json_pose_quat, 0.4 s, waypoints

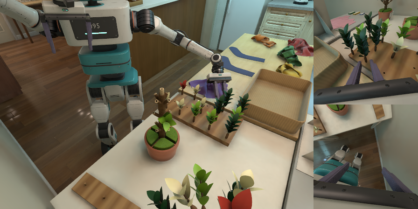R 285 -75 428, -9 -17 -98, 36 -92 12, 128. L 294 641 74, 79 -5 -62, -5 -100 1, 32. Base. Camera 999 203 694, -76 7 -65, 11 99 -2
{"right": {"position": [0.285, -0.075, 0.428], "rotation": [0.074, 0.979, 0.180, -0.060], "gripper": 0.128}, "left": {"position": [0.294, 0.641, 0.074], "rotation": [0.015, 0.898, -0.022, 0.438], "gripper": 0.032}, "base": [0.000, 0.000, 0.000]}

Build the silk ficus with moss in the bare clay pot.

{"left": {"position": [0.326, 0.639, 0.048], "rotation": [0.013, 0.897, -0.026, 0.441]}}
